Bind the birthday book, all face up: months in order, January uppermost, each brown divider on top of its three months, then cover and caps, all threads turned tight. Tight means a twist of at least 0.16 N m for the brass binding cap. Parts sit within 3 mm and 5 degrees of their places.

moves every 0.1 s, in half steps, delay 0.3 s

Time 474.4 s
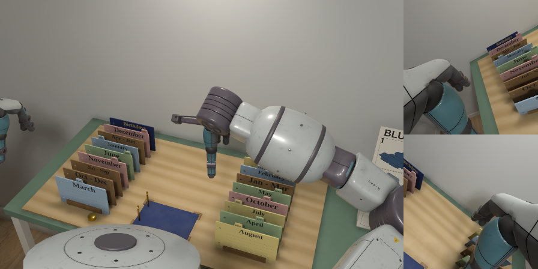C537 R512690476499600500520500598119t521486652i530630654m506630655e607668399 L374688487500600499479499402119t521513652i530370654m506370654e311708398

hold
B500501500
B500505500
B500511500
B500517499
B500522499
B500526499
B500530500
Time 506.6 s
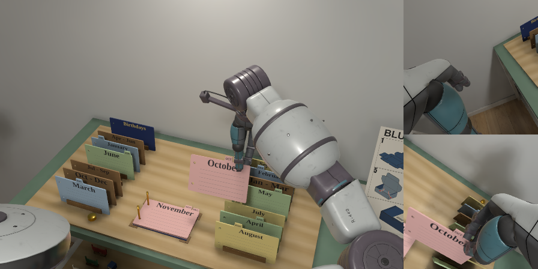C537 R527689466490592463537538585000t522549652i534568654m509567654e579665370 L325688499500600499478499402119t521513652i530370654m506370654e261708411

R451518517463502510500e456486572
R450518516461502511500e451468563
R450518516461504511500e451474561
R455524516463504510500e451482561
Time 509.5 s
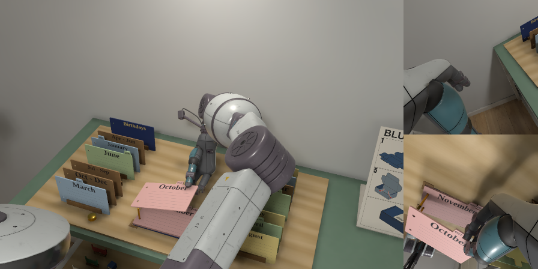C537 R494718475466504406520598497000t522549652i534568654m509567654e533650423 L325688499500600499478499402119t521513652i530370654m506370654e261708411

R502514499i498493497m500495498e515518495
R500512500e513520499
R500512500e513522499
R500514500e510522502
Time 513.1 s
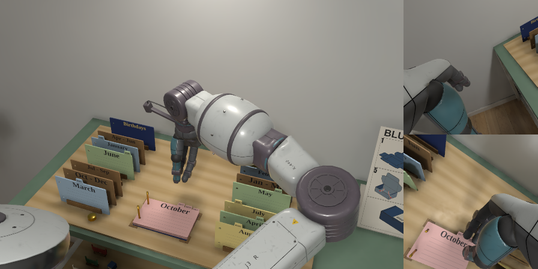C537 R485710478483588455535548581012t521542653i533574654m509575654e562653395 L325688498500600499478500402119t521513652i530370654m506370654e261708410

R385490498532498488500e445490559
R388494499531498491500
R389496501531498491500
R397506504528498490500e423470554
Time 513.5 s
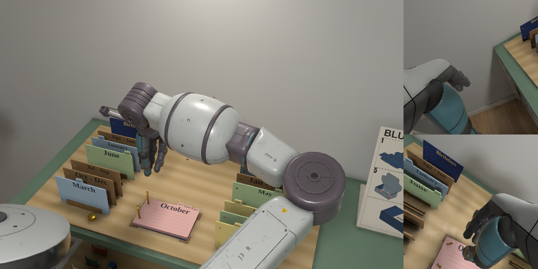C537 R463704479492597478536524590013t521542653i533575654m509575654e555649403 L325688499500600499478499402119t521513652i530370654m506370654e261708411

R408520506525498491500e424478551
R433534508517498495500e444492540
R460538509510498498500
R484526507
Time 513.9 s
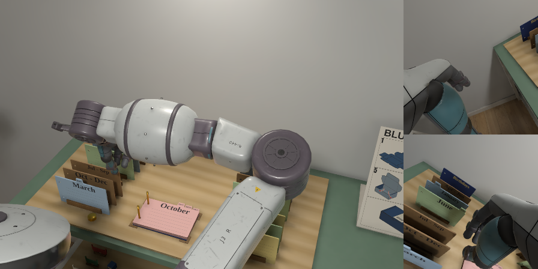C537 R440704480500600499536500593013t521542653i533575654m509575654e540645415 L325688499500600499478499402119t521513652i530370654m506370654e261708411

hold
hold
hold
R502520499
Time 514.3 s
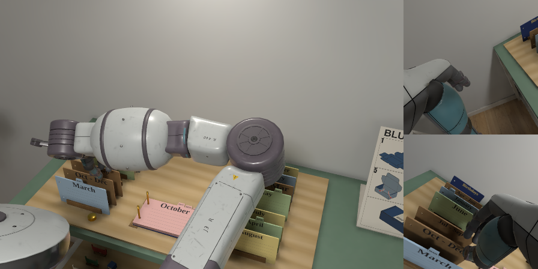C537 R430710482503600508534491594013t521542653i533575654m509575654e531644422 L325688499500600499478499402119t521513652i530370654m506370654e261708411

R503538501
R503542501
R500530500
R499516498
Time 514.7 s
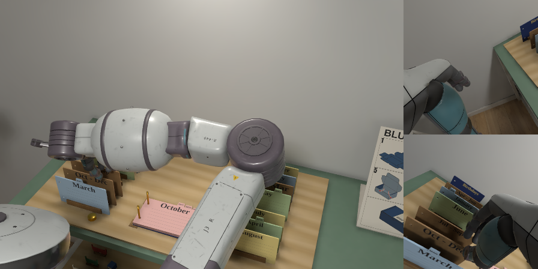C537 R430711482503600508534491594013t521542653i533575654m509575654e531645422 L325688499500600499478500402119t521513652i530370654m506370654e261708411

hold
R500500500
Rm500498500
Rt500503500i500497500m500495500
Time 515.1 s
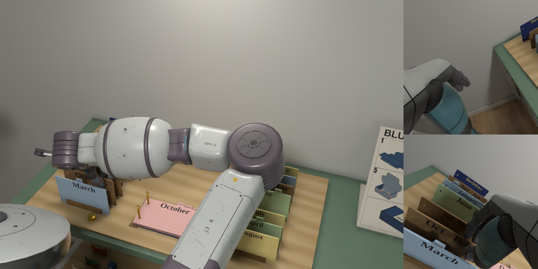C537 R430718482503600508534492594013t521542653i533575654m509575654e531649424 L325688499500600499478499402119t521513652i530370654m506370654e261708411

hold
Ri500496500m500495500
Rt500503500i500496500m500495500
Ri500496500m500495500
Rt500503501i500496501m500495500
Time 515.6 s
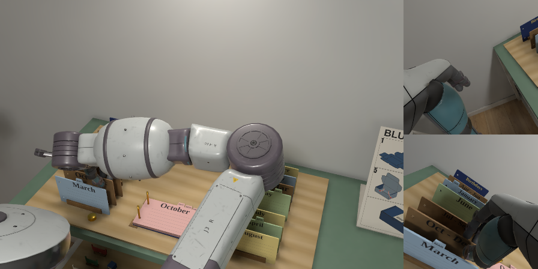C537 R430718482503600508534492594008t521543653i533573654m509572654e531649424 L325688499500600499478499402119t521513652i530370654m506370654e261708411

Rt500503501i500496501m499500500
Rt500499500i500497500m499498499
R500502500t500504498i500498498m499496498
Rt501510496i499497497m500493497
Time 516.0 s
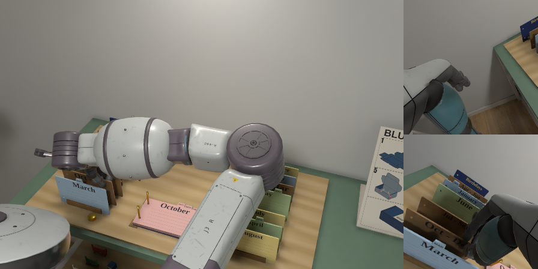C537 R430718482503600508534492594002t521546653i534569655m510567655e531649424 L325688499500600499478499402119t521513652i530370654m506370654e261708411

Rt501514495i499495497m499492496
Rm499493497
hold
hold
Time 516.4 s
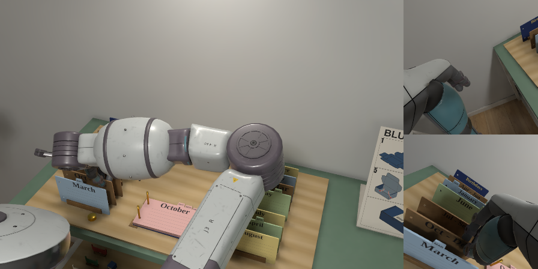C537 R430718482503600508534492594000t521546653i534566654m509566655e531649424 L325688499500600499478499402119t521513652i530370654m506370654e261708411

R500500500
R500496500
R500470500e494478492
R504440498e501466482
R516414491e514456468
R529402487
R542396486
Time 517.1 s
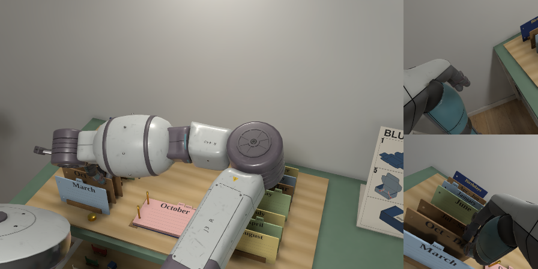C537 R430714482503600508534491594000t521547652i534566654m509566654e531648423 L325688499500600499478499402119t521513652i530370654m506370654e261708411

R548402485496502500500e539486461
R555426491484502503500e541516475
R560460497471502509500
R563492503463504510500
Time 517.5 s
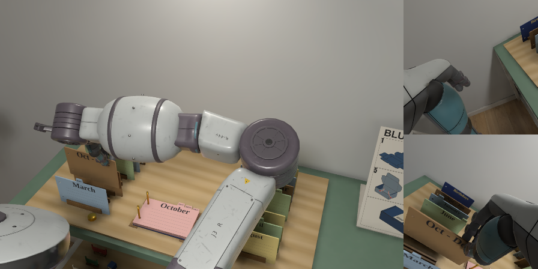C537 R437694479503600508534491593000t521547652i534566654m509565654e536640415 L325688499500600499478499402119t521513652i530370654m506370654e261708410

R559508504461504511500
R554514504461504511500
R554514504460504509500e517512490
R556516503460504509500e513506490
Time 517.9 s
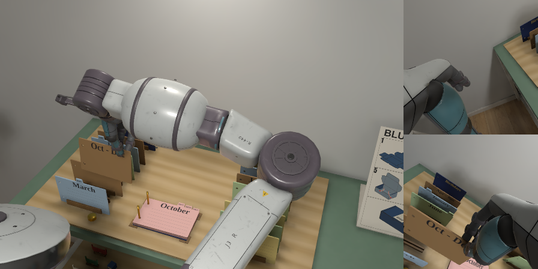C537 R450687478497599487537513592000t521547652i534566654m509565654e545644410 L325688499500600499478499402119t521513652i530370654m506370654e261708410

R556514503463504510500
R557518505463504510500
R555518506461504511500
R554518504460504509500
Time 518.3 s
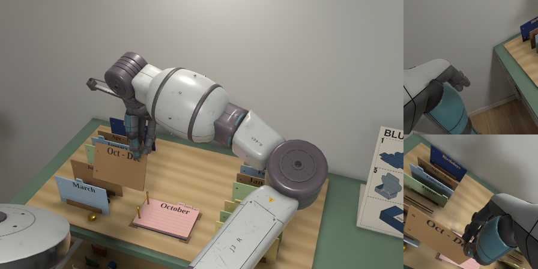C537 R461689477489591460537541583000t521547652i534566654m509565654e549648409 L325688499500600500478500402119t521513652i530370654m506370654e261708411

R554518504460504509500e501520508
R554518502463502510500e497500503
R554520502463502510500e494488501
R551524501463504510500e492494506
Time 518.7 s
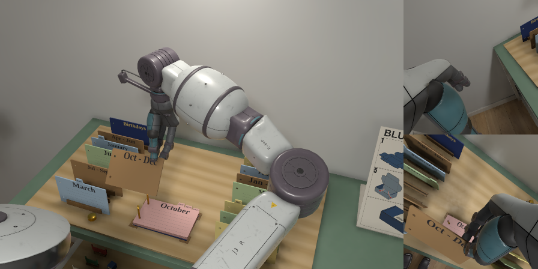C537 R472693477481575437535565567000t521547652i534566654m509565654e551655410 L325688499500600499478499402119t521513652i530370654m506370654e261708411

R547530501461504511500e487500515
R539540500460504509500e485510520
R532548499462502508500e477502523
R528554499463502510500e469486523
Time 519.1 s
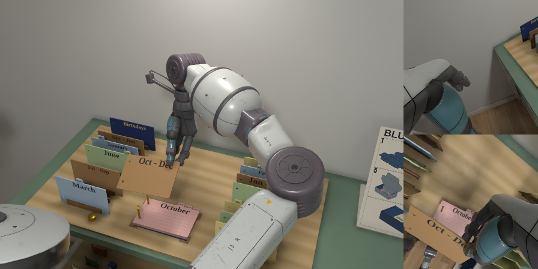C537 R483696477474553419531584545000t521547653i534567654m509565654e550654411 L325688499500600500478500402119t521513652i530370654m506370654e261708411

R525554498463504510500i499496499m500493497e456468524
R525552498465504509500e442462532
R523550497468502508500e433464536
R516548497478502505500e452486530
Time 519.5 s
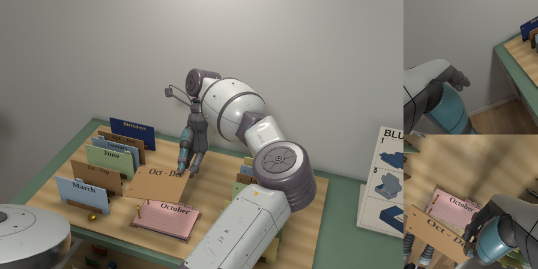C537 R490706476469525408525595518000t521547653i534567654m509565654e545654415 L325688499500600499479499402119t521513652i530370654m506370654e261708411

R509544500488502503500e478510521
R504530500e497518512
R502516499e506512499
hold
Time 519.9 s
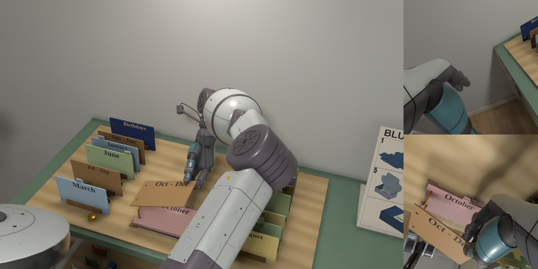C537 R494715475466504406520598498000t522547653i534567654m510564654e534648422 L325688499500600499478499402119t521513652i530370654m506370654e261708411

R499500498
hold
hold
R502512499504502509500e523520492
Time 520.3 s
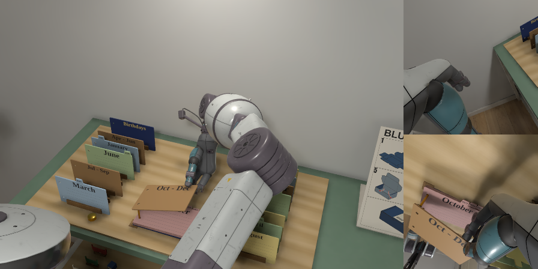C537 R494718475466504406519598497000t522547653i534567654m510564654e534651423 L325688499500600499478499402119t521513652i530370654m506370654e261708411

R504524498508502518500e543544488
R505524498505502515500e540546487
R504514500e522532495
R500510500501502502500e513520499
